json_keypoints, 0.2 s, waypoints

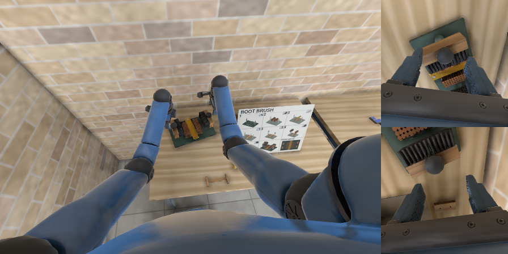R 673 -265 182, 19 -4 -98, 98 -1 19, 70. L 627 4 178, 15 -4 -99, 91 -38 15, 70. Base. Head -11 56. Camera 101 -14 879, 55 -11 -83, -19 -98 0
{"right": {"points": [650.7, -260.2, 300.1, 629.3, -264.9, 173.9, 717.3, -265.6, 190.8]}, "left": {"points": [609.3, 9.4, 296.7, 668.0, -12.8, 185.0, 585.7, 21.0, 171.3]}, "base": [0.0, 0.0, 0.000], "head": [-0.193, 0.977]}

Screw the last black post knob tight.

{"right": {"points": [630.4, -282.3, 313.7, 641.7, -316.6, 190.9, 711.3, -266.0, 215.8]}, "left": {"points": [577.0, 44.5, 311.9, 657.0, 47.6, 211.8, 575.1, 20.8, 185.9]}, "base": [-0.4, -0.7, 0.000], "head": [-0.175, 0.979]}
